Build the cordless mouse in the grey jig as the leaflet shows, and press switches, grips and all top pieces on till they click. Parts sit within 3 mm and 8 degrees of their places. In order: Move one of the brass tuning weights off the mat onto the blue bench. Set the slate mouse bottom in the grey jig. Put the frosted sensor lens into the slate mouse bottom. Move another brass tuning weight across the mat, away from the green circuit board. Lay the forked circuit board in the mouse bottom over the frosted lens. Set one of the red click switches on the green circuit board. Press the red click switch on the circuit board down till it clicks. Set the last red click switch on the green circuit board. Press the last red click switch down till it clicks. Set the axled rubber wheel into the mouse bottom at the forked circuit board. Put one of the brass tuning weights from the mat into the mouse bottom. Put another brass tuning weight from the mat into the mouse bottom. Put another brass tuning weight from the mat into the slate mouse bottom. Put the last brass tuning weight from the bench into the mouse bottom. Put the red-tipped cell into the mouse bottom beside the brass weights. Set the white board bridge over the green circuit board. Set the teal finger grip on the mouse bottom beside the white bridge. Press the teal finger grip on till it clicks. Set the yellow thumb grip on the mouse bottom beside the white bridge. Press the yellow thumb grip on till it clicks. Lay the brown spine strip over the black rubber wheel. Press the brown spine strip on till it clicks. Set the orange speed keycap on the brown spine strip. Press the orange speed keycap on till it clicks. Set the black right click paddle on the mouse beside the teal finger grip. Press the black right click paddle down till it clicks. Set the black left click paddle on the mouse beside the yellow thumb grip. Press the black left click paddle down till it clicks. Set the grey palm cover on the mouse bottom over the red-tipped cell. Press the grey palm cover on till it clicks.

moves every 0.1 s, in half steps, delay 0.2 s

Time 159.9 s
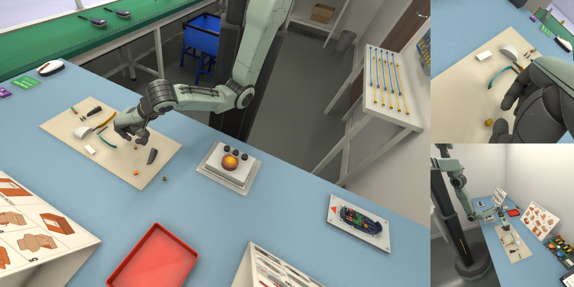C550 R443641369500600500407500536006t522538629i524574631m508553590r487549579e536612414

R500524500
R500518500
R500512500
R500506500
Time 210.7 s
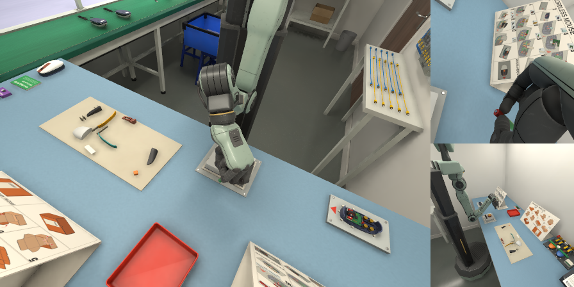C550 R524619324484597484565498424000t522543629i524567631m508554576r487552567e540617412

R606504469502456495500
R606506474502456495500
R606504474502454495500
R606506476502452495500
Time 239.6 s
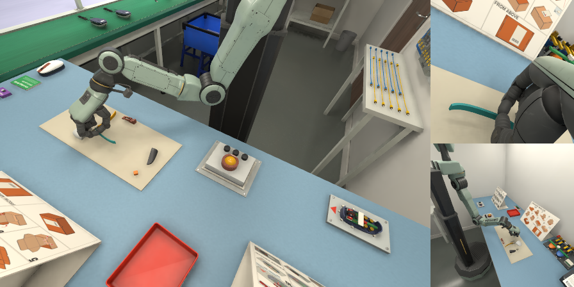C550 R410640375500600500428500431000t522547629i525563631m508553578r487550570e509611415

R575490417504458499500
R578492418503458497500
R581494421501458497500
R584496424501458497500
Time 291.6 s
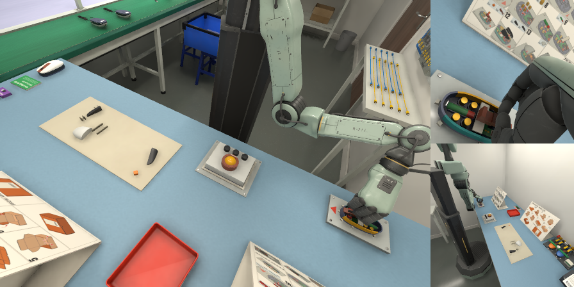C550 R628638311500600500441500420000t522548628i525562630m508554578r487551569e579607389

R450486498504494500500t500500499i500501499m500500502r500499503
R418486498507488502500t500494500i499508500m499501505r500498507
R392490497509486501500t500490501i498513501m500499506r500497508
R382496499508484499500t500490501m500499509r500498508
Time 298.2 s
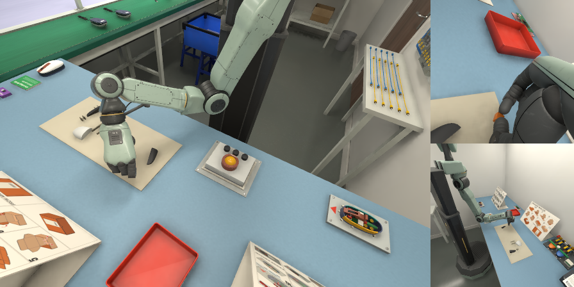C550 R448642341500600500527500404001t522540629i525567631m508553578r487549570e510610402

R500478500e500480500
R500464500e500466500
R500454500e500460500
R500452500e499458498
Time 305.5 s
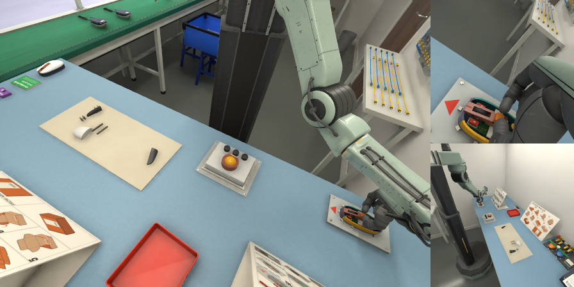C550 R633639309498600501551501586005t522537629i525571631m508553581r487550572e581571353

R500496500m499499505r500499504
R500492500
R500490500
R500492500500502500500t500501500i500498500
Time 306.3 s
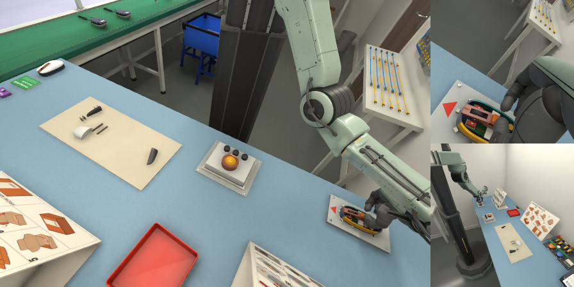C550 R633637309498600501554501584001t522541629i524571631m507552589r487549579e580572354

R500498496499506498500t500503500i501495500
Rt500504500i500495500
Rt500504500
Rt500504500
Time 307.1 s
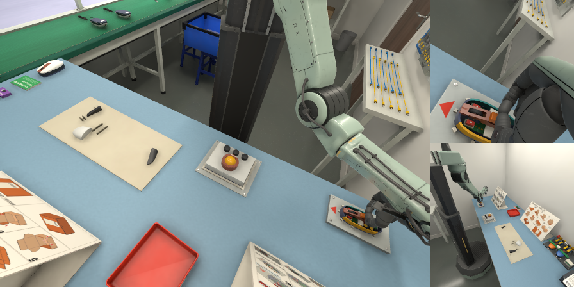C550 R633637308500600500559500581000t522547629i525564631m508552589r487549579e578574355

R498508501t500502499m500500496r500500497
R498510501r500501497
R500514500
R500518500t500503499m500500499
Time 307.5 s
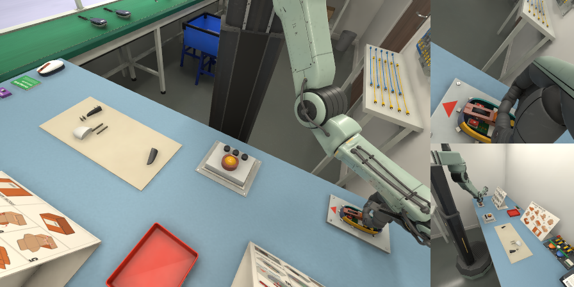C550 R633639308500600500559500581000t522547629i525562631m508552585r487549575e578575355

R500524500t500504498i500497499m500501497r500501498
R500528500m500500497r500501497
R498530501m500500497
Rt501504500m500500498
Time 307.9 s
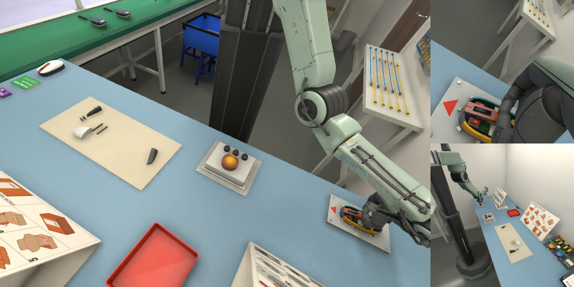C550 R633640308500600500559500581000t522547627i526562628m508553581r487550572e578574355

R498526501m500501498r500500499
R498518501
R498506501
R498496501
R500490500
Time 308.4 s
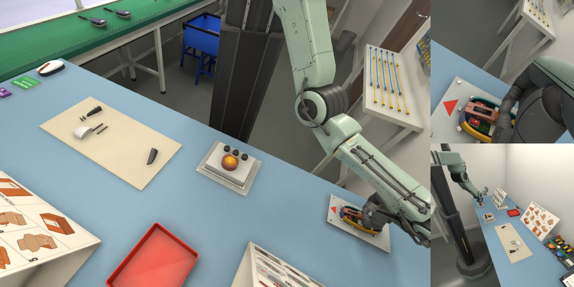C550 R633640308500600500559500581000t522547627i526562628m508554578r487551570e578574355

R504486499
R506486498
R504492499
hold
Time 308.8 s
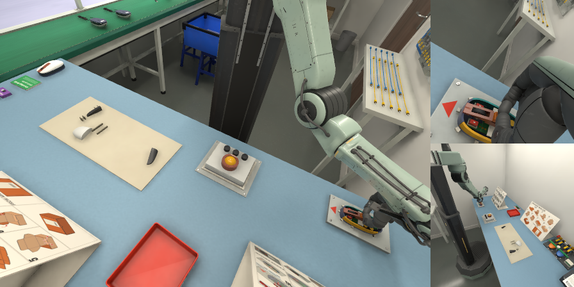C550 R633638308500600500559500581000t522548629i525562630m508554578r487550570e578575355

hold
hold
R487482501500510500500t500502499i500499499
R473464502501522502500t500495501i499507500m500498504r500499504
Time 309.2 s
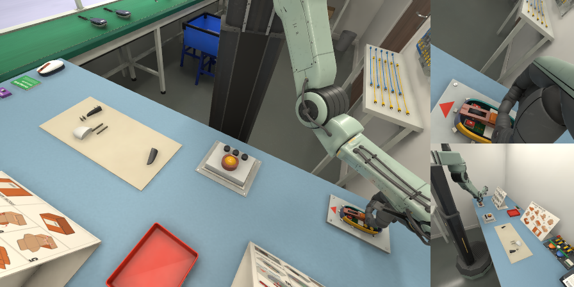C550 R633637308500600500559500581000t522548629i525562630m508554578r487550570e578574355

R455464505500534504500t500487502i498516500m500500506r500499507
R445470507500544504500t500485500i498517500m500500507r500499507
R436476508501552504500t500489500m500501505r500499506
R428478509501556504500t500495499m500499506
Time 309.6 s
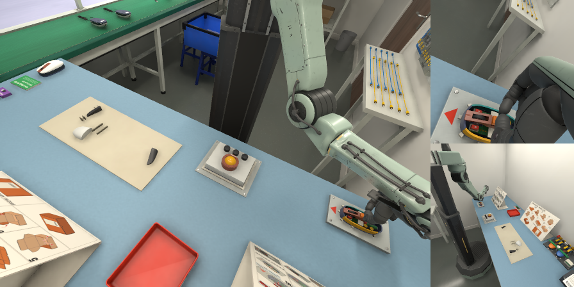C550 R628631308498600500570501571000t522543629i524569630m508552582r487549573e573580359

R423482511502560506500i500501500
R419484512502564506500
R417486513500564506500
R415488514500564506500
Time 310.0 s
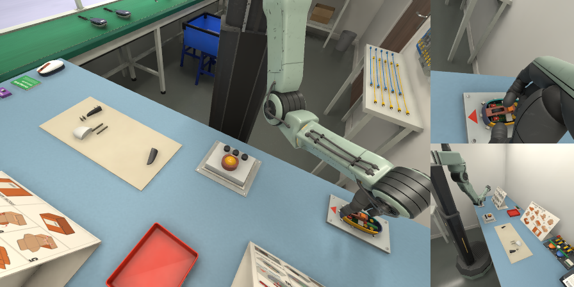C550 R612626310496600501593504536015t522532629i523581630m508552589r487548579e560590371

R413488514502564506500
R414490516502562506500
R414492516502562506500
R413492519503562507500
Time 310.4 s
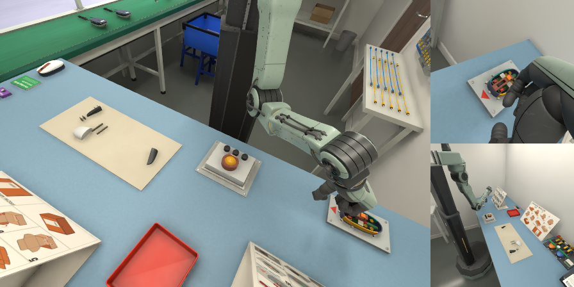C550 R594623313494600505599507487015t522532629i523581630m508552590r487548579e551597386

R412494521501560508500
R412494521500560506500
R412494521502562506500
R410496522503562507500
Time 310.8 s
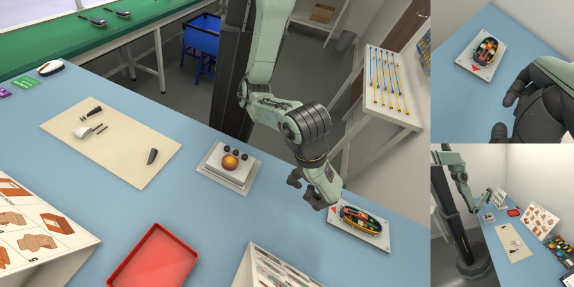C550 R574621317493599509582511444015t522532629i523581630m508552590r487548579e545601400

R409498525503560507500
R407496525502558506500
R408496527503558507500
R408498529503560507500
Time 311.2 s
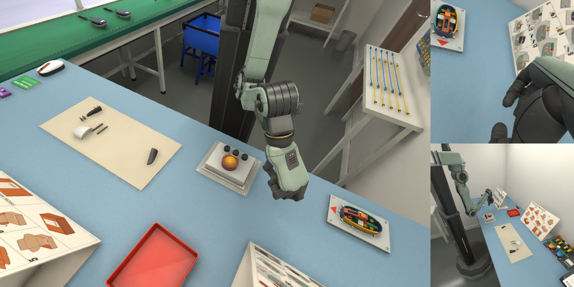C550 R555620322496599514547514413015t522532629i523581630m508552590r487548579e544602412

R408500529503558507500
R407500532503558507500
R406500534502558506500
R404500535502556506500
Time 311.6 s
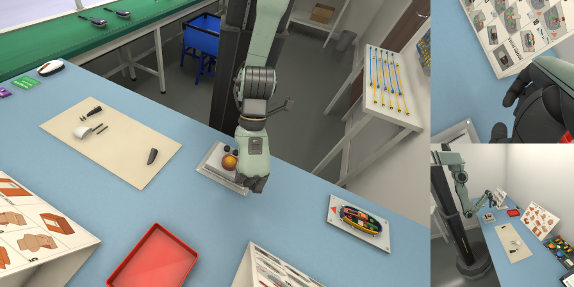C550 R537619328499599516509516402015t522532629i523581630m508552590r487548579e545602420

R404500535503556507500
R405502537503556507500
R406502539502554506500
R405502541502554506500
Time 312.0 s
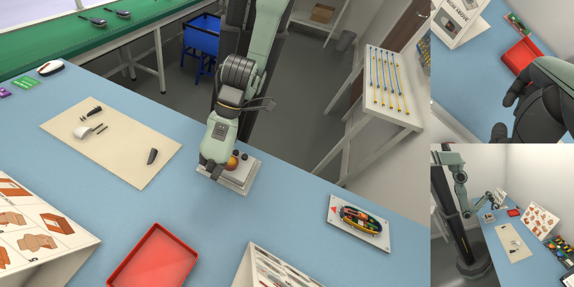C550 R514619336504599517461517409015t522532629i523581630m508552590r487548579e547602423

R403504544503554507500
R403504544502552506500
R404504546502550506500
R403504548502550506500
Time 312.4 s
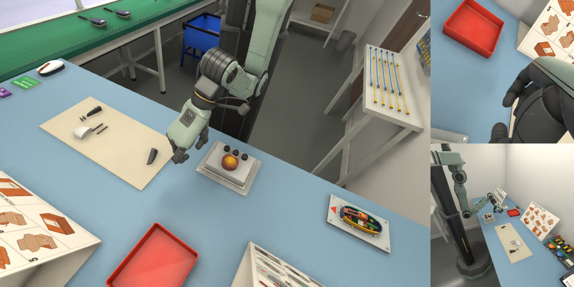C550 R493619345508599515427516433015t522532629i523581630m508552590r487548579e548602422

R403504548502550506500
R404506550502548506500
R404508552502548506500
R403508555503548507500
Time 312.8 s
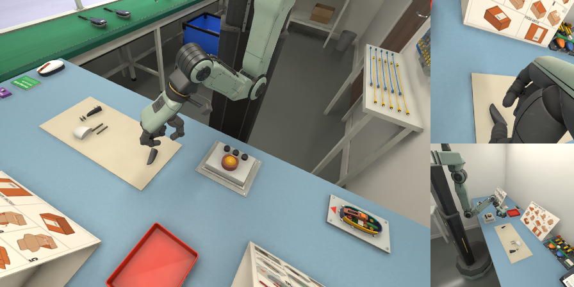C550 R475620354511599511409515461015t522532629i523581630m508552590r487548579e544602416

R404508557503546507500
R405508558502542506500
R405510560500542506500
R406512562500542506500
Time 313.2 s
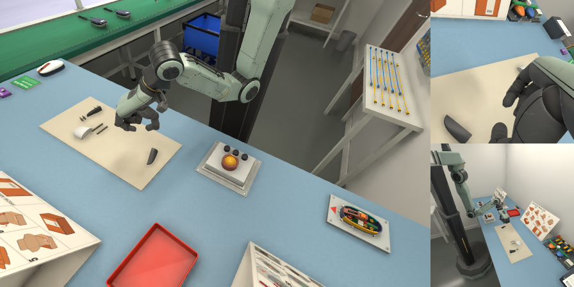C550 R451621367512599507401512501015t522532629i523581630m508552590r487548579e536602411

R407514564500540506500
R406514567501536508500
R406516569503536507500
R409520570501534508500
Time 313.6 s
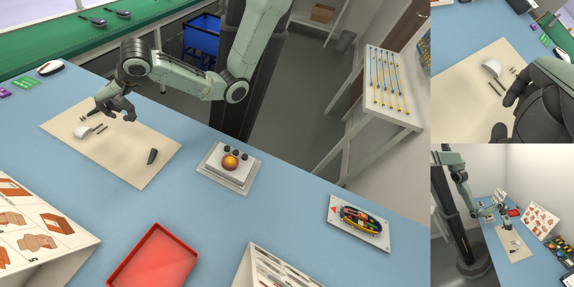C550 R431624381510599503406509532015t522532629i523581630m508552590r487548579e525600408

R412524571501532508500
R414526572501530508500
R416534571501526508500
R419546572501524508500
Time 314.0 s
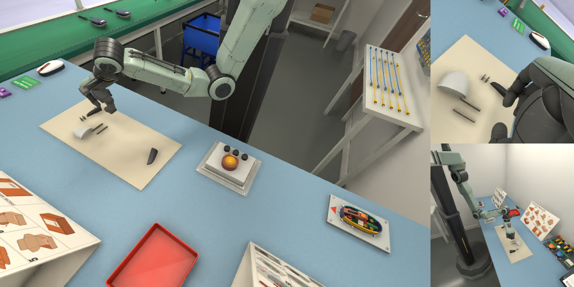C550 R410628396506600501417505555015t522532629i523581630m508552590r487548579e513597407

R432552563501518508500
R456550541500510506500
R479540519501506504500
R493520505
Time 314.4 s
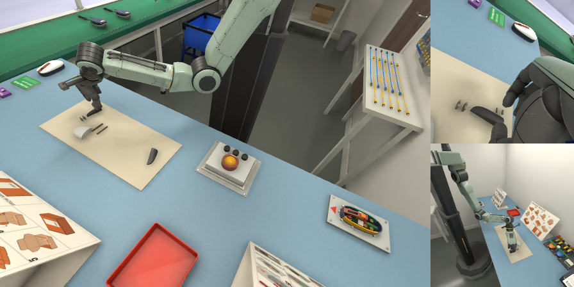C550 R393638411502600500428502569015t522532629i523581630m508552590r487548579e501592409

hold
hold
hold
R500516500
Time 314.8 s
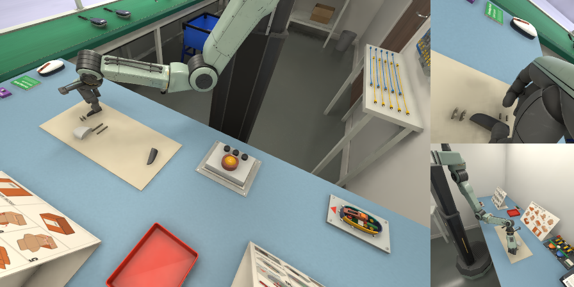C550 R390643413500600500430500571015t522532629i523581630m508552590r487548579e499592409

R502532499
R502532499
R502524499
R500518500
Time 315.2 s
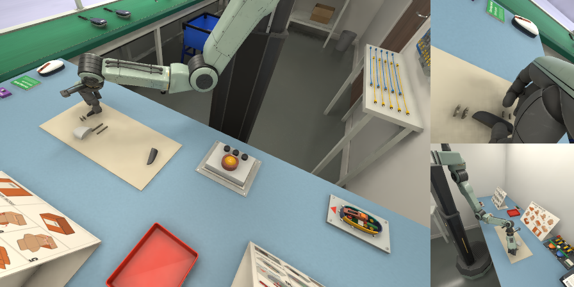C550 R390646413500600500430500571015t522532629i523581630m508552590r487548579e500592409

R500512500
hold
hold
Rt500502500i500499500
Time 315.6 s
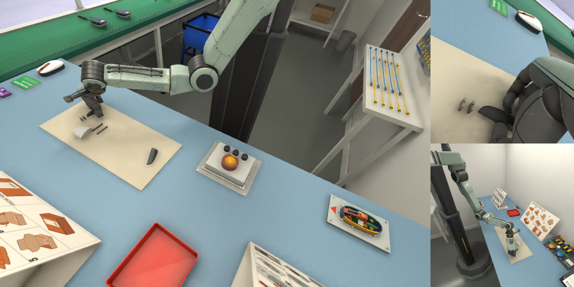C550 R391651413500600500430500571015t522532629i523581630m508552590r487548579e500592409

Rt500505500i500495500
hold
Ri500495500
Ri500495500
Rt500501500i501495500
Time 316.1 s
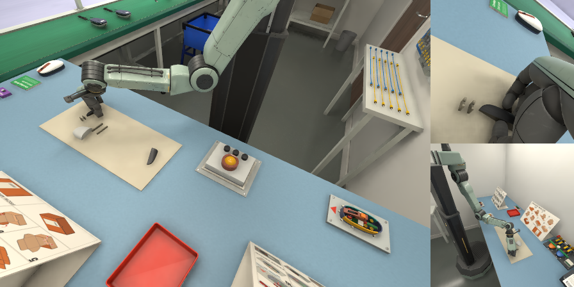C550 R391651413500600500430500571010t522536629i523577630m508552590r487548579e500592409

Rt500502500i501495500
Rt500499499i500499499m500500499
Rt500502498i500498498m500500497r500500497
Rt501502498m500499496r500500496
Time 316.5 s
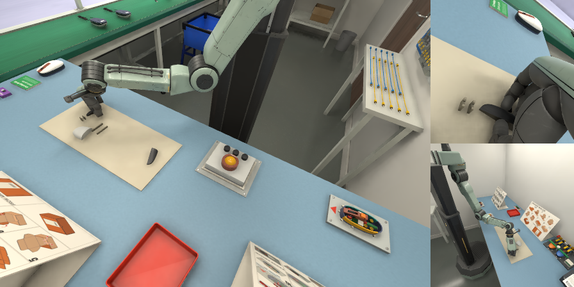C550 R391651413500600500430500571006t522537629i524573631m508552590r487548579e500592409

Rt501504499i501497499m500500496
R500498500m500500496r500500497
R500494500m500500496r500500497
R500486500i500496499m500500496r500500497
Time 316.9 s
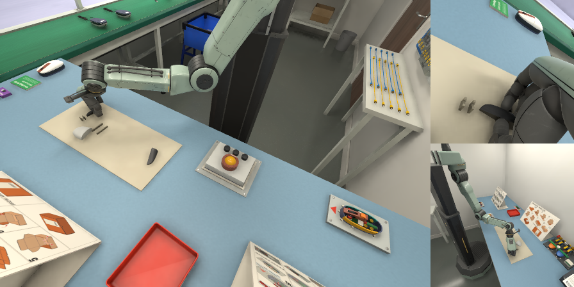C550 R391651413500600500430500571005t522537628i524573630m508552586r487549576e500592409

R500478500m500500496r500500497
R500468500
R500462500t500503499m500501498r500501498
R502476499
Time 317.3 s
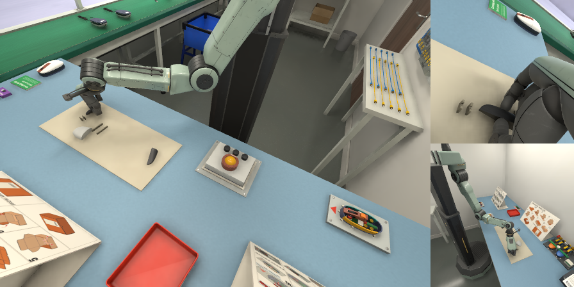C550 R391648413500600500430500571005t523538628i524572631m508552581r487549572e500592409

R500492500
Rm500501499r499502499
R500500500
hold
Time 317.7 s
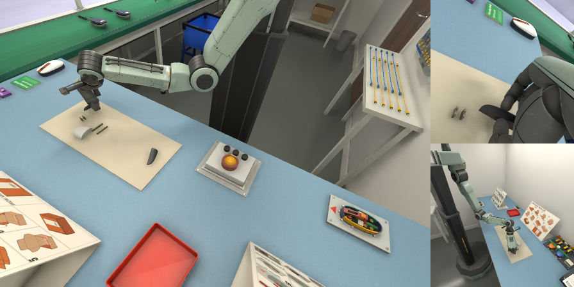C550 R391643413500600500430500571005t522538628i524572631m508553579r487550570e500592409

R500490500e501492502
R500478500e500478500
R500472500e500472500
R500480500e501478502
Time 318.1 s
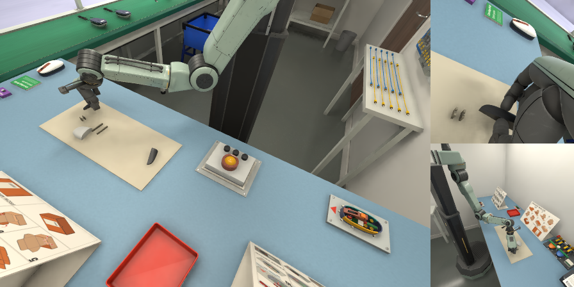C550 R391641413500600500430500571006t522538628i524572631m508554578r486551569e500591409

hold
hold
hold
hold
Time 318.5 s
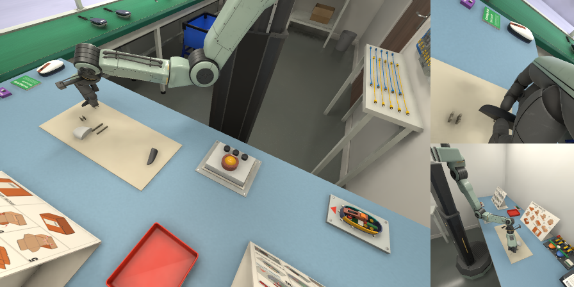C550 R391638413500600500430500571006t522538628i524572631m508554578r486551569e500587409

R509496495500484500500
R516494487499466503500
R525494482499450503500
R532496477499440503500
R532498477497436503500
